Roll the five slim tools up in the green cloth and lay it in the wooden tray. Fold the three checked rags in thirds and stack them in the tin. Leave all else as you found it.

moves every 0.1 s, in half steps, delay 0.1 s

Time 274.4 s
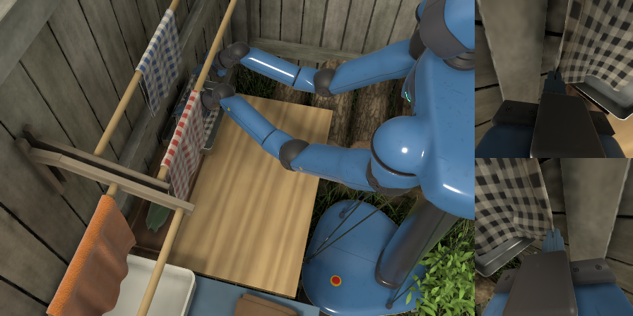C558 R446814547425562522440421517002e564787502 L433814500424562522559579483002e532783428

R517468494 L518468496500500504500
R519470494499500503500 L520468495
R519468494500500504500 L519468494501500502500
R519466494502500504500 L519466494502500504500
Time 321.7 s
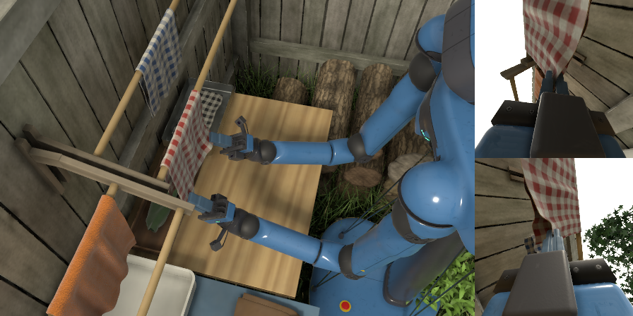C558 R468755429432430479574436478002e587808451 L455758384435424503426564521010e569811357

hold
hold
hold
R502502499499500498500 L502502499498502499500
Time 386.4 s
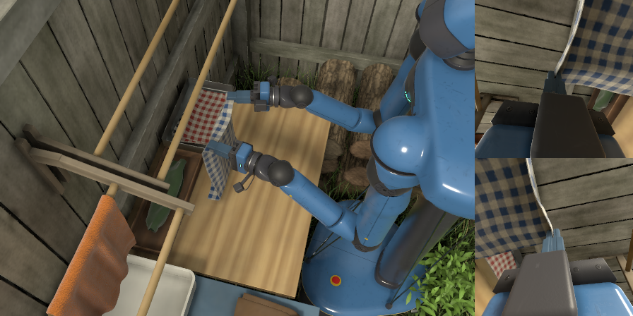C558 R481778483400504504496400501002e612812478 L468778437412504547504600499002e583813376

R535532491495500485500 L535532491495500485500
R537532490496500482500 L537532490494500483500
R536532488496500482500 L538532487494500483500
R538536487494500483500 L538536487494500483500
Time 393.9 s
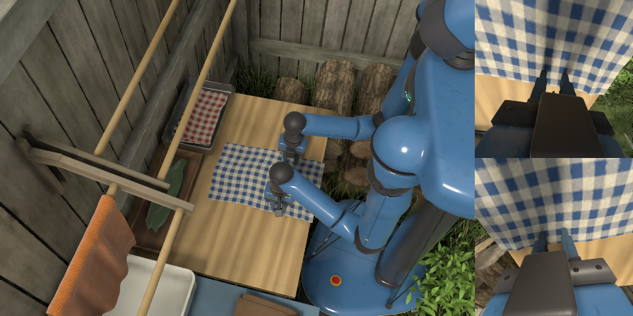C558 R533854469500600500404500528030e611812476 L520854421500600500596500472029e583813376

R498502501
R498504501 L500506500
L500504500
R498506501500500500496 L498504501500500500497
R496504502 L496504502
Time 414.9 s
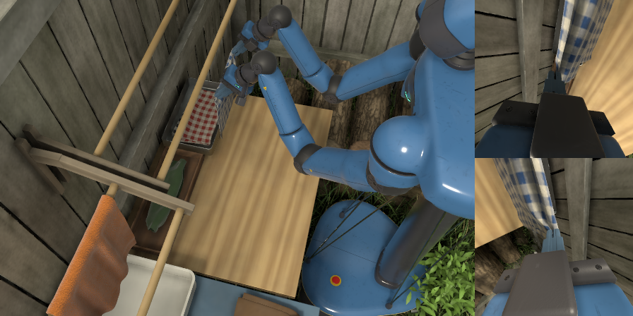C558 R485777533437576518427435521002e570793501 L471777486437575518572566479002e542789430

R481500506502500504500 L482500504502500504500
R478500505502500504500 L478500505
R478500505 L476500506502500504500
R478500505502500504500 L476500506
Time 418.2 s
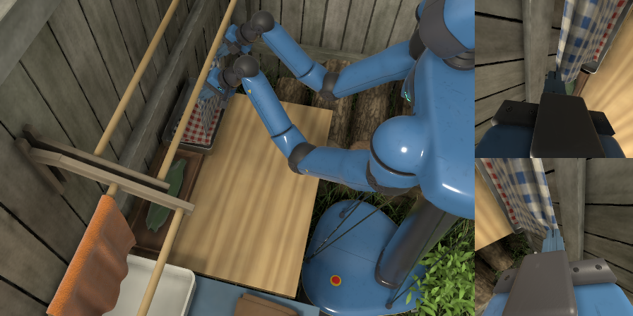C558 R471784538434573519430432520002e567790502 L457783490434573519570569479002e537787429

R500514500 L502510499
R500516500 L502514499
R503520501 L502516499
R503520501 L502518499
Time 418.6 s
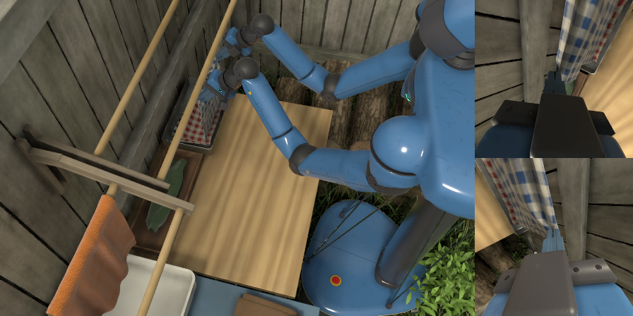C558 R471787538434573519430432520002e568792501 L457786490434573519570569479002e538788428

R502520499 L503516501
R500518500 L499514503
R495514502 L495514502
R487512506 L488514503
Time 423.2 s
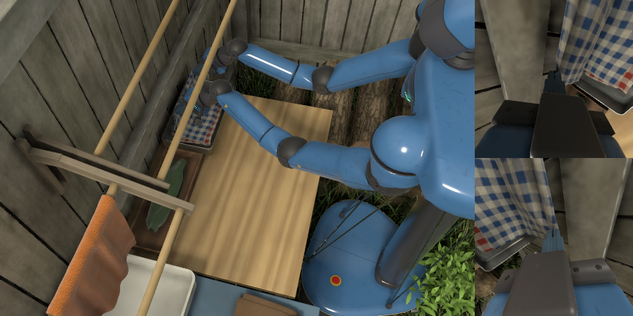C558 R444816548428566521437425518002e560783504 L431815501428566521563575482002e528778431

R487518506499500503500 L485518507
R489516505 L486514504499500503500
R493510503501500502500 L493512503
R495504502 L496506502501500502500
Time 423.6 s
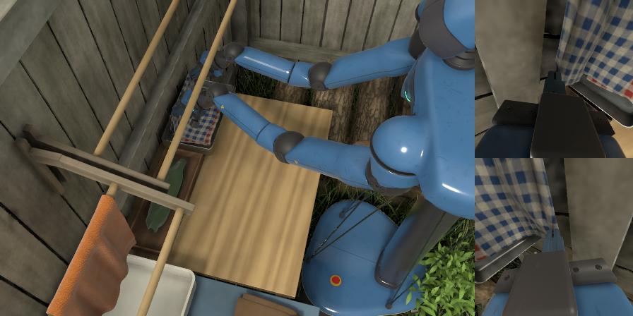C558 R441820549427565521438424518002e558780505 L428819502427565521562576482002e526775432

R498502501 L498502501
hold
hold
hold
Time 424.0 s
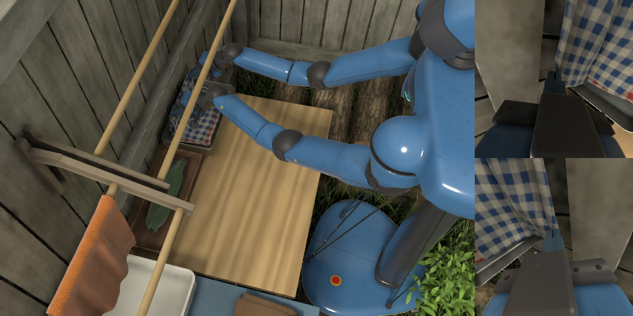C558 R441821549426564521438423517002e557780505 L427820502426564521561577482002e526774433

hold
hold
hold
hold
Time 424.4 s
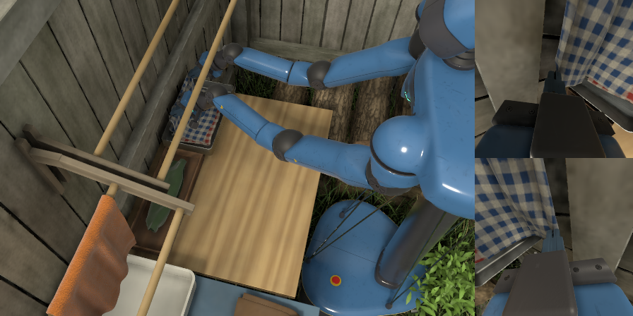C558 R441821549426564521438423517002e557780505 L427820502426564521561577482002e526774433

hold
hold
R502500499 L502500499
R504502498 L504502498499500498500
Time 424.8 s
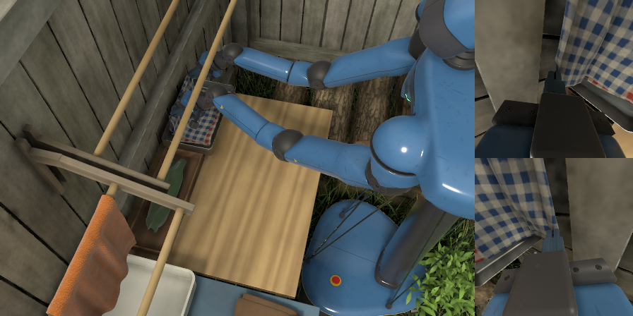C558 R441821549426564521438423517002e557780505 L427820502426564521561577482002e526774433

R506504499499500498500 L508504499
R511504500498500496500 L510504498498500496500
R511502500 L512504497498500496500
R512504497500500496500 L512504497498500496500
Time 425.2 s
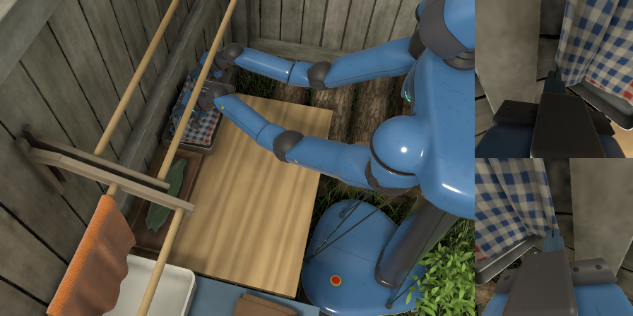C558 R442822549428566521437425518002e558781505 L429821502428566521563575482002e527775432

R512504497 L512506497
R511504495499500498500 L509504496501500497500
R511504495499502498500 L511504495500500496500
R512504497498502496500 L511502495498500496500
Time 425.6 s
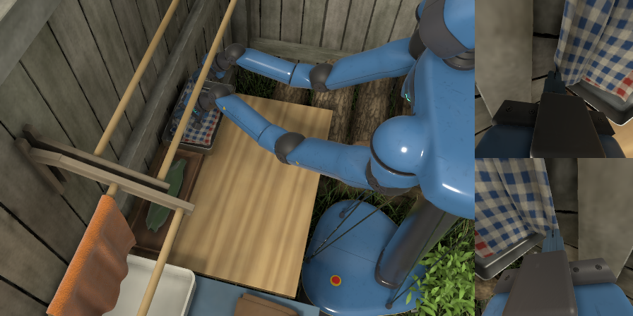C558 R445823548429567520435426518002e560783504 L431822501429567521565574481002e528777431

R512504497498500496500 L514504496
R514504496 L514504496499500498500
R515504495498500496500 L515504495498500496500
R515504495 L515506493498500496500
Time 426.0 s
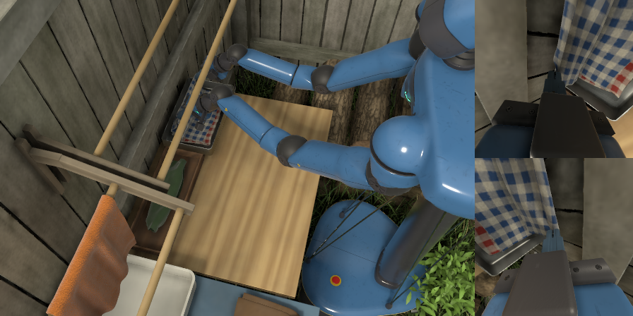C558 R447824547431569520433428519002e562785504 L434823500431569520566572480002e530780430

R514504496500500496500 L515508493499500494500
R515508495499500494500 L515506495499500494500
R517508494498500495500 L515506495498500495500
R517510494498500495500 L517510494498500495500
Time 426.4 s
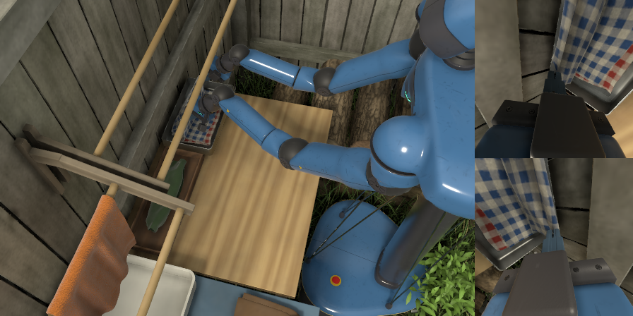C558 R450825547433572520431430520002e563786503 L437824499433572520569570480002e531781430

R517510494499500494500 L519510494498500495500
R517510494499500492500 L519512494497500493500
R517510494499500492500 L517510494499500492500
R517510494497500493500 L517512494499500492500
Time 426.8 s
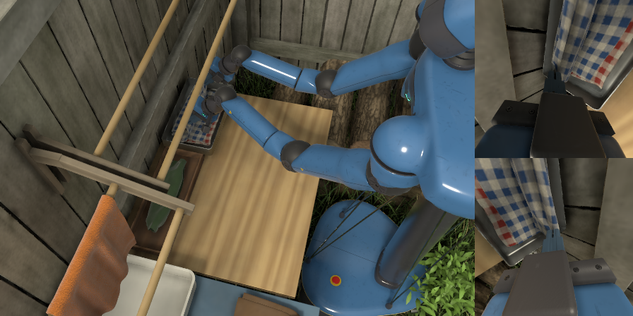C558 R454828545437575518428434521002e564788503 L441827498437575518572566479002e532783429

R516512493497500493500 L515514493497500493500
R517514494499500492500 L515514493497500493500
R515514495499500492500 L515514495499500492500
R515514495499500492500 L515514495499500492500
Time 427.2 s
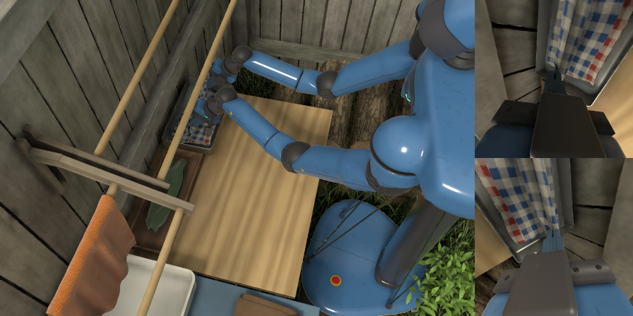C558 R458831544442580517423440522002e566789502 L444830497442580517576561477002e533784428

R514514496499500492500 L515516493499500492500
R514516496497500493500 L515516493499500492500
R514516496497500493500 L513516494497500493500
R514518496499500492500 L512518497497500493500
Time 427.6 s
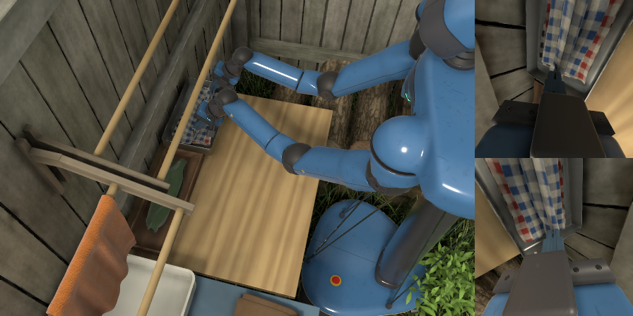C558 R461834543447583515420444523002e566789502 L447834496447583516580556477002e533785428

R513518494499500492500 L512520497497500493500
R513520494498500490500 L513520494498500490500
R514522496496500491500 L513522494498500490500
R512522497497500493500 L513524494499500492500
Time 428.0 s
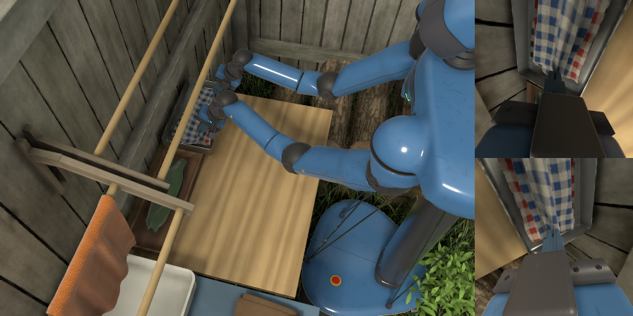C558 R464838542451586514417449523002e566789502 L450838495451586514583551476002e533784428

R512522497499500492500 L512524497497500493500
R511520495499500492500 L512522497497500493500
R507516497 L507514497
R504510498498500496500 L505510498498500496500
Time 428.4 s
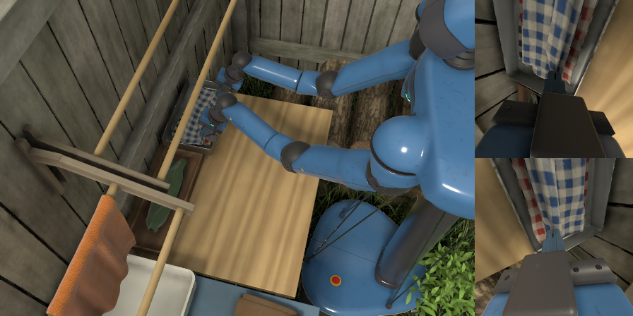C558 R466844541457589513414455524002e565788502 L453843494457589512586545475002e532784428

R504504498
R502500499
L500500500
hold
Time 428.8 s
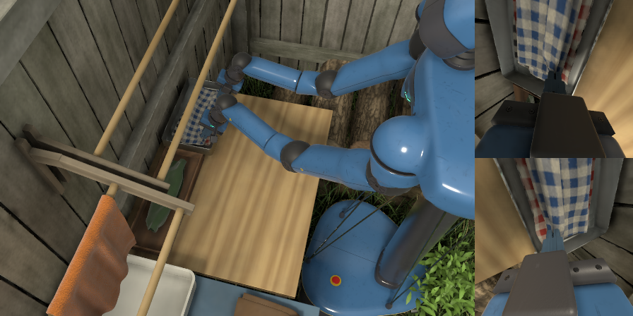C558 R467845541458590512413456525002e565788502 L453845494458590512586544474002e532783429

R500500500500500500510 L500498500502500499510
R502498499500500500507 L502498499502500499507
R502496499500500500512 L501498497500500500512
R502496499 L502496499
R504494498500500500507 L504492498500500500513
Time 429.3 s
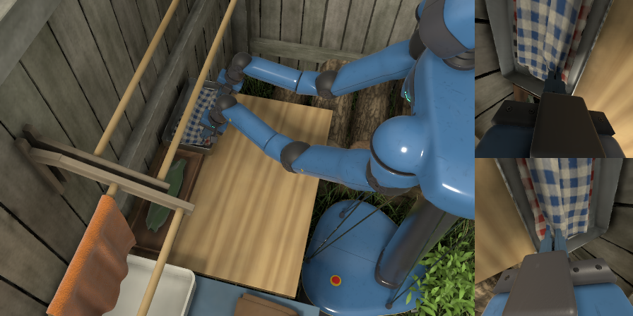C558 R467844541458590512413456525007e565788502 L453844494458590513586544475002e532783428

R505490498501500502500 L505488498
R505484498501500502508 L507486497501500502508
R508480499501500502500 L508480499
R510476498 L510476498500500504500
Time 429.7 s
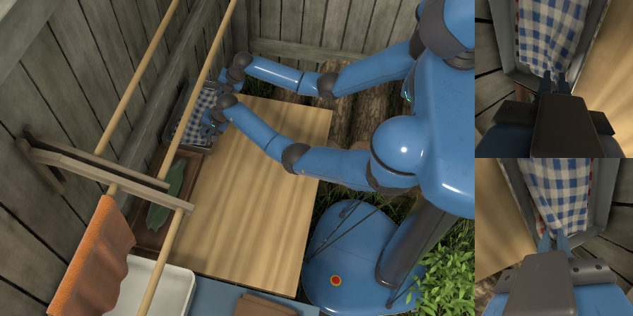C558 R468842541457590512414456524015e566790502 L454842493458590513586544475015e533785427

R512474497502500504500 L512474497
R512470497502500505505 L514472496502498504505
R515466495501500506500 L514464496502498505500
R517460494501500508505 L516462493501500508505
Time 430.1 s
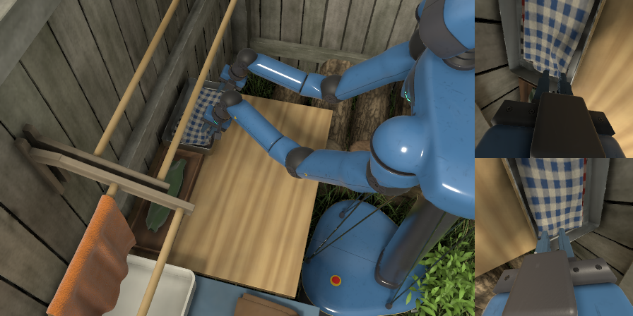C558 R470836540454588513415452524020e571794500 L457836493455588513585547476020e537789425

R521456493502500510500 L520456491502500510500
R522452490502500510505 L525452491503500512505
R522452490502500510500 L524452494503500512500
R521456493504500509505 L519456494502500510505
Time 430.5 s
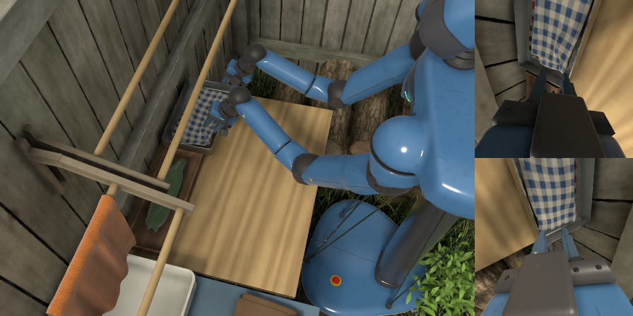C558 R475826538448584515419446523030e576798498 L461826491448584515581554477030e543794422

R514468496503500507500 L513468494501500508500
R507480497501500506500 L509478496502500505500
R504490498
R502496499
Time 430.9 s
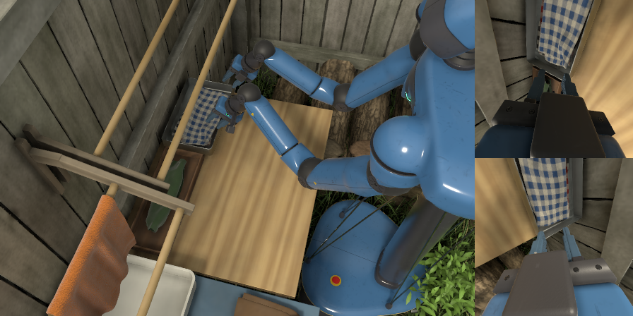C558 R478819537443581516422441522035e579800497 L464819490443581517578559478035e545796421

hold
hold
R504498498500500500505 L502496495500500500505
R510496498501500502510 L506496489500500500510
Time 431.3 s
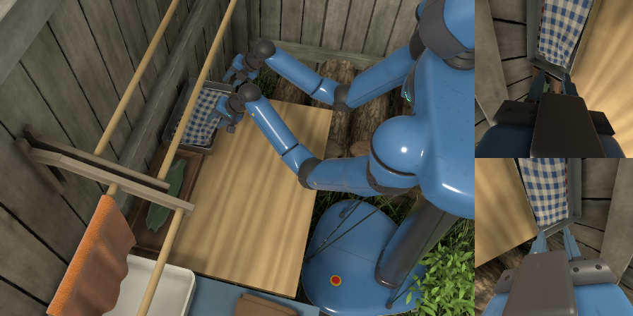C558 R478819537443581516422441522035e579800497 L464819490444581517578559478035e545796421

R519494498 L512494477501502502500
R527492497503500501516 L516492467503502501516
R533488496 L519488459503502501500
R540488495501502502505 L522486451503502503506
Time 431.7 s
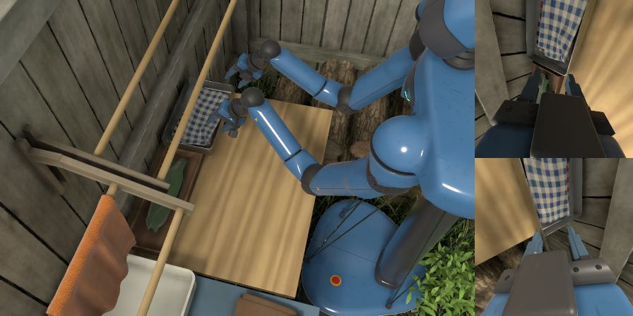C558 R482818537443580517423440522051e582802496 L467818484443580518577560478051e547799417

R546484495501502502500 L525486443503502503500
R550484495502500504506 L528486437503502501505
R555484495502500504500 L531484433503502503500
R557482494503502503505 L532482431503502503505
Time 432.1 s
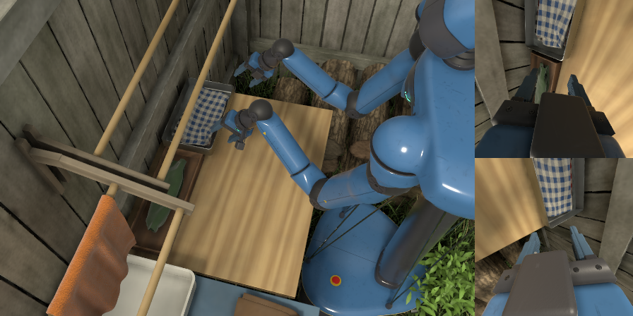C558 R494814536441578518425438522062e592806493 L474814470442578522575562478062e555806405

R558480493 L531482429503502503500
R559482495503502501505 L533482428503502503506
R557482496503502503500 L533482428
R557482494503502503505 L532482431503502501505
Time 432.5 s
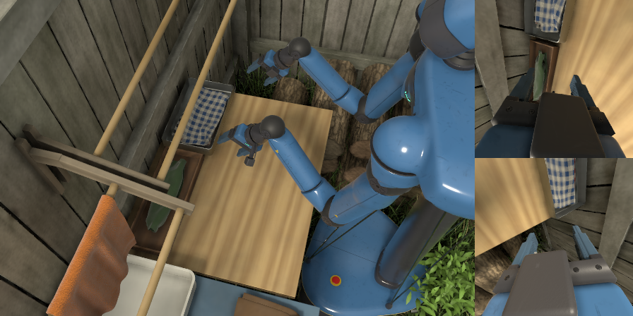C558 R507810535439577521426436521072e601810490 L481810454441577525574564478073e563811394

R555484495503502503500 L529484432503502503500
R550484495503502503506 L528484435502500504506
R546486495503502501500 L526484442
R542488496503502501505 L523488450501500502505
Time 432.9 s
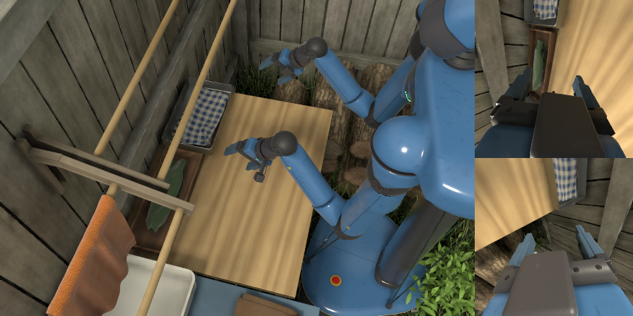C558 R517807534438575524428434521083e607811487 L487807441439575527572566479084e569812387

R536490497503502501500 L518490457
R530490498503502501506 L515490465501500502505
R519492498 L511494475
R513498499 L508498483
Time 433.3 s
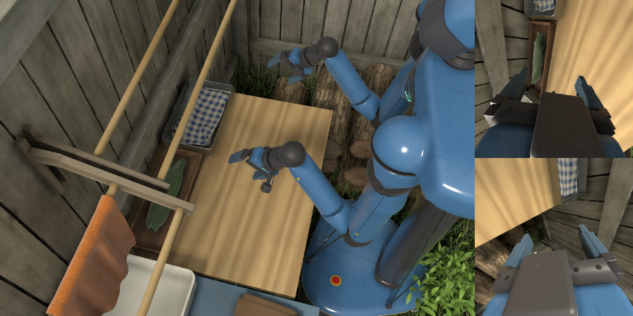C558 R525804533438574526429433520094e612812484 L491805432439574528571567479094e575813381

L503498492
hold
hold
hold
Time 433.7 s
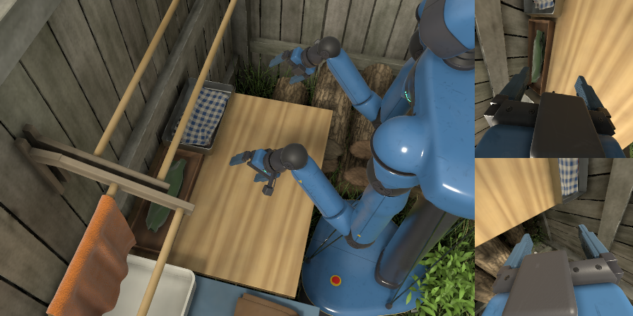C558 R526805533438574526429433520094e613812484 L491804431439574527571567479094e577813380

hold
hold
R500498500
hold
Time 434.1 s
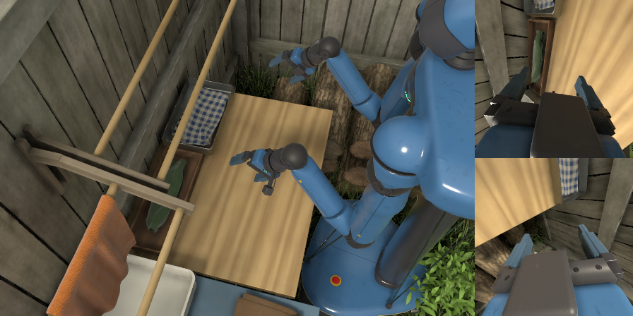C558 R526804533438574526429433520094e613812484 L491804431439574527571567479094e577813380

hold
hold
hold
hold
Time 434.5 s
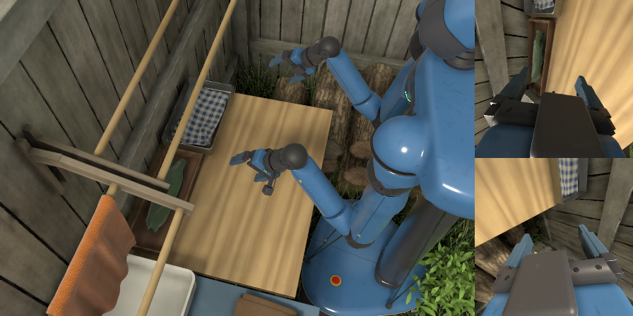C558 R526804533438574526428433520094e613812484 L491804431439574527571567479094e577813380

done
